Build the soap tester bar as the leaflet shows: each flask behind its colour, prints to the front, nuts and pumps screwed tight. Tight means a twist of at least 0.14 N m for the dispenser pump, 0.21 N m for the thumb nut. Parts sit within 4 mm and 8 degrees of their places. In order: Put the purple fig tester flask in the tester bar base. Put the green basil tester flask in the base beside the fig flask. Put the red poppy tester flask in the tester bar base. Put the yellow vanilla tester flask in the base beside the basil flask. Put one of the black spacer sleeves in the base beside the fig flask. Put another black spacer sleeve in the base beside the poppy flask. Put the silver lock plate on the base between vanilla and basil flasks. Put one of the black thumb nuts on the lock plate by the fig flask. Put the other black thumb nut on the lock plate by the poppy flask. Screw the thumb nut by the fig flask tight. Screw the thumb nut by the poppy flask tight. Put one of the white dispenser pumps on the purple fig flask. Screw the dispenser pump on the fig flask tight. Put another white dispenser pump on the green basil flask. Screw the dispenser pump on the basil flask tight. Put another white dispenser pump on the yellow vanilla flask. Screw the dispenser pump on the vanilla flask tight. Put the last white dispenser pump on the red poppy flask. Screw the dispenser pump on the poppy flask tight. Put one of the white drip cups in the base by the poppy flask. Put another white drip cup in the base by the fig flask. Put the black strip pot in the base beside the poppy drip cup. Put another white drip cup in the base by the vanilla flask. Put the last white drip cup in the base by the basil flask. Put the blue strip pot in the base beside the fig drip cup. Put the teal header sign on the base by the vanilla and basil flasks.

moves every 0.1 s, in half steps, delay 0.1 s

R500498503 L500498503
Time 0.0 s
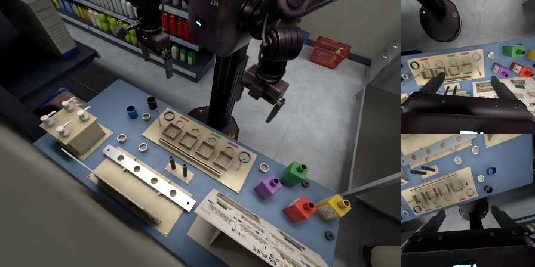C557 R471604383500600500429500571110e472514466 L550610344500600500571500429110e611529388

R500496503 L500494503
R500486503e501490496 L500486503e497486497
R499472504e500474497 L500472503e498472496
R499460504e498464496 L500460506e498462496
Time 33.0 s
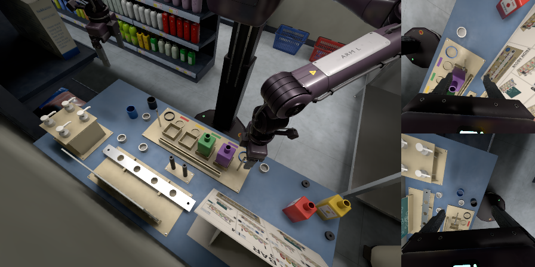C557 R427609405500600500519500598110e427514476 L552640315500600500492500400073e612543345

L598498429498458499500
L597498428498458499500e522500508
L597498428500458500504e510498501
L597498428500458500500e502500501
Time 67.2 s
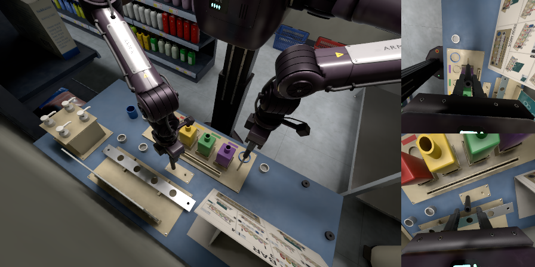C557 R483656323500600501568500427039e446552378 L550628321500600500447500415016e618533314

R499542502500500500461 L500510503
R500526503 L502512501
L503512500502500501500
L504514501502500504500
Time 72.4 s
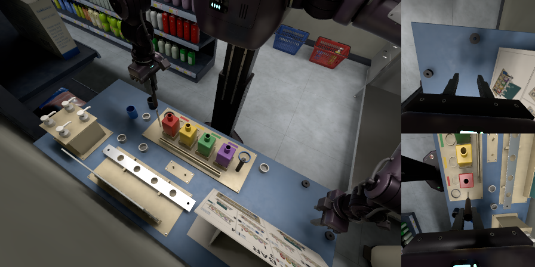C557 R464623374500600500447500415016e416526422 L612666272500600501447501415047e633546325

R499522504 L577524442
R499512504 L557524459
L535524475
L515522489
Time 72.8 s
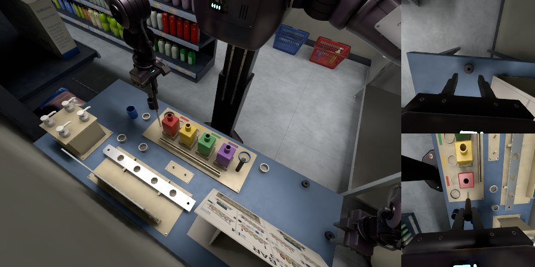C557 R464627374500600500447500415016e416528421 L627672261500600501447501415047e625552319

L503520500
L499510504
hold
hold
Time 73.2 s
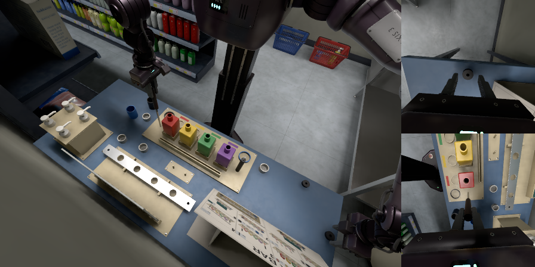C557 R464627374500600500447500415016e416528421 L628676260500600501447501415047e621556318

L500498503
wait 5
R499498504
R496496505
R496502505
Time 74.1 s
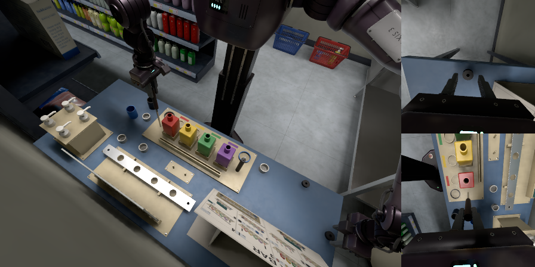C557 R464627374500600500447500415016e416528421 L628676260500600501447501415047e622556318

R499512504
R500514503
R500512503
R499512504
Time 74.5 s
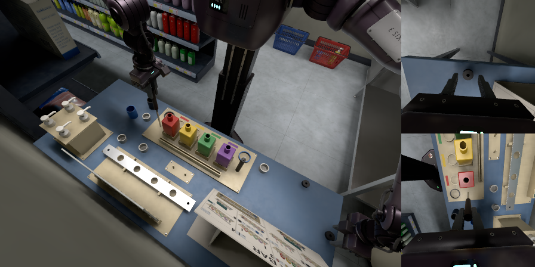C557 R464629375500600500447500415016e416529421 L628676260500600500447500415047e622556318

R496514505498500499500
R495514506498500496500
R493516508497500495500
R495516506
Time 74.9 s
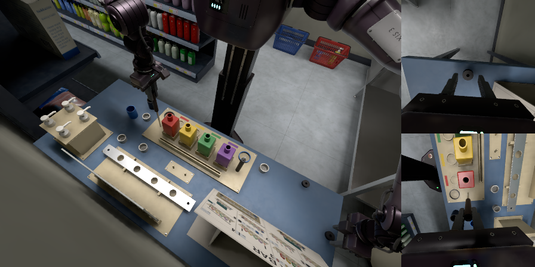C557 R463632375501600500447500415016e415531422 L628676260500600501447501415047e622556318

R498514506
R499508504
hold
hold
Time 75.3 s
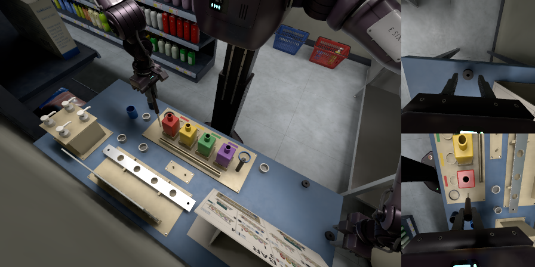C557 R463635375502600499447500415016e414533424 L628676260500600500447500415047e622556318

hold
R503508500502500501500
R506520500502500504500e507502467
R506530500
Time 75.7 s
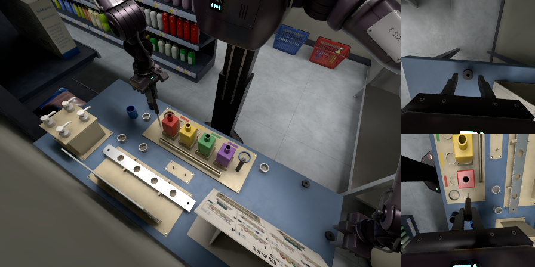C557 R463636375502600499447500415016e415533422 L628676260500600500447500415047e622556318

R504536498500500500500
R503552500
R502566501498500499500
R502572501
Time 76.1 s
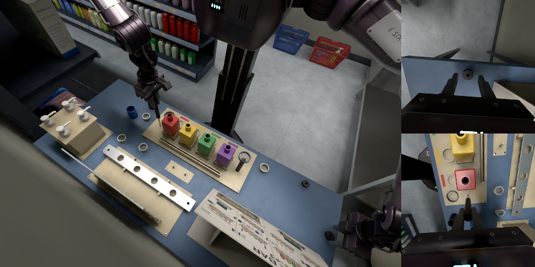C557 R463645375499600501447500415016e416537416 L628676260500600501447501415047e622556318

R502570501e506554490
R500554503e504548498
R500536503498500499514e504530498
R500518503e503512497
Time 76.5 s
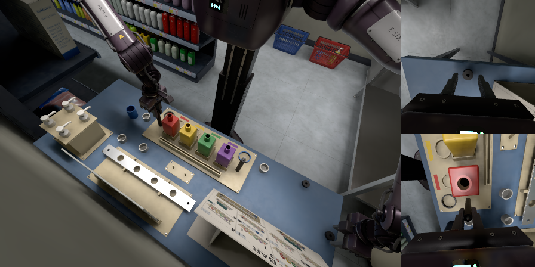C557 R463659375500600501447500415016e417547414 L628676260500600501447501415047e622556318

hold
R500504503
hold
hold
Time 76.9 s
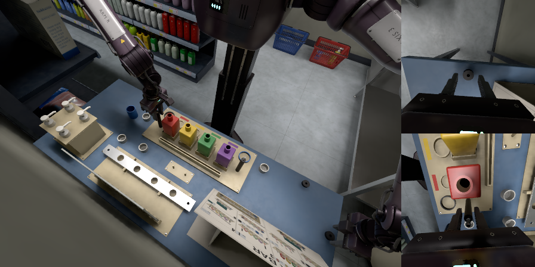C557 R464662375500600500447500415030e417549414 L628676260500600500447500415047e622557318

hold
hold
R500476503
R499454502
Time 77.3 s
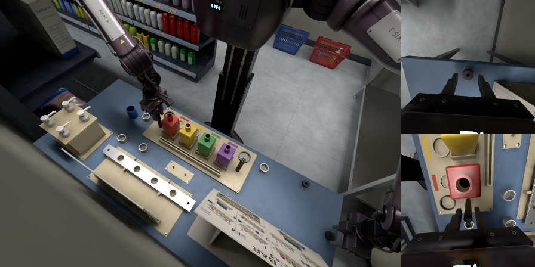C557 R464662375500600500447500415030e417549414 L628676260500600501447501415047e622556318

R499444502
R498442496500500500507
R497440473
R493442449500500500515
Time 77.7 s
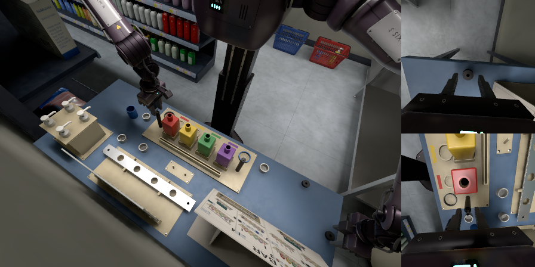C557 R464651374500600500447500415030e416543417 L628676260500600501447500415047e622556318

R490460423e519474450
R488480400500500500508e530482428
R486492388
R486500388500500500507
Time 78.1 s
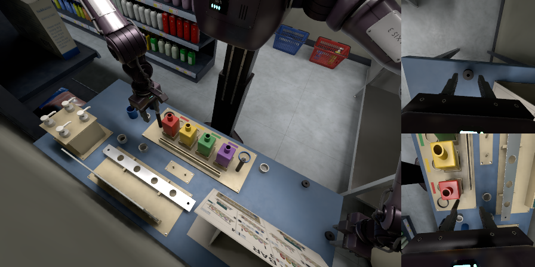C557 R462642357500600500447500415053e420538408 L628676260500600501447501415047e621556318

R486512390
R486522393499500502503
R487548405
R490572417
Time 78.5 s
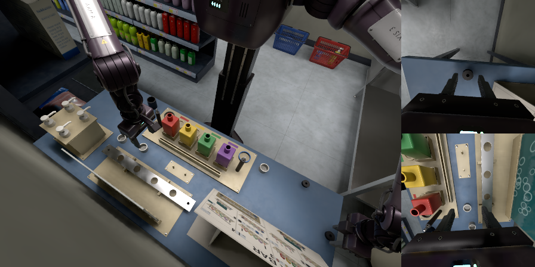C557 R459644332500600501447501415063e430541391 L628676260500600501447501415047e621556318

R491588434
R492592451
R493578468
R496560478497500500500e560548473
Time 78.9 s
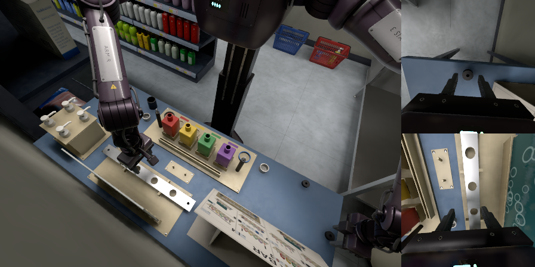C557 R457662316500600501447501415063e446554379 L628676259500600501447501415047e621556318

R497542492
R499526502
R499512504
hold
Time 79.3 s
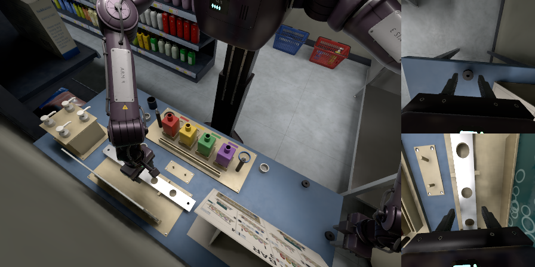C557 R457672313500600500447500415063e454561376 L628676260500600500447500415047e622556318

hold
hold
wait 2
R499496507
hold
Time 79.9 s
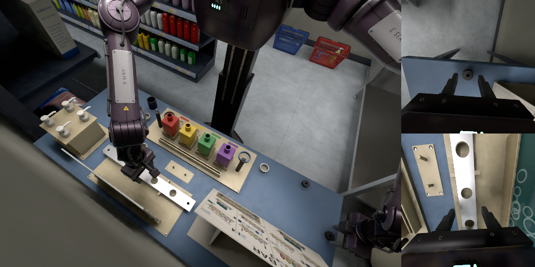C557 R457673313500600500447500415063e454562376 L628676260500600501447500415047e622556318

hold
hold
R498512506
R493524508
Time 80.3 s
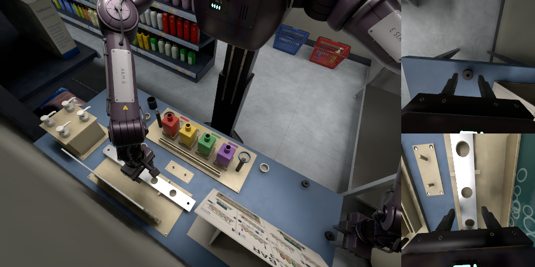C557 R457673313500600500447500415063e454562376 L628676260500600501447501415047e622556318

R493528508
R498522506500500500460
R500512506500500500460
R499502504500500500460
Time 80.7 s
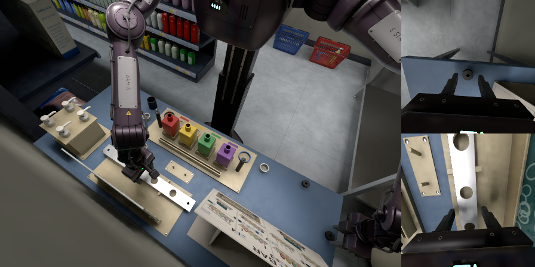C557 R456679313500600501447501415063e457566376 L628676260500600501447501415047e622556318

hold
R500498506500500500460
R500498506500500500460
R500498506499500502490
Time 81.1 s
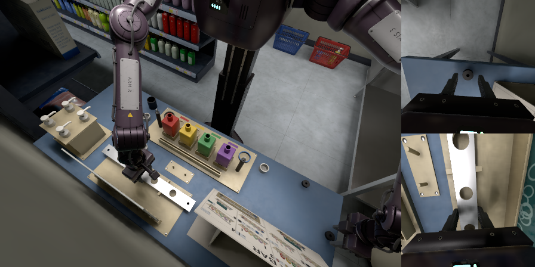C557 R456679313500600501447501415044e459567375 L628676260500600501447500415047e622556318

R500498506499500502490
R500498506500500500490
hold
hold
